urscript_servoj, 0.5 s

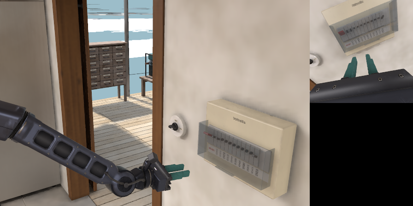R joints 22 -12 3 140 -19 -35 22, 696 -225 1298, 99 -14 -8, -15 -98 -13, 27. Camera 71 -970 1841, 54 79 -30, 83 -56 1
servoj([0.3783, -0.2031, 0.0484, 2.4402, -0.3246, -0.6157, 0.3901])
rq_move(192)

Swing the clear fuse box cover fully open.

servoj([0.4252, 0.1987, -0.0300, 2.3201, -0.4381, -1.2910, 0.2911])
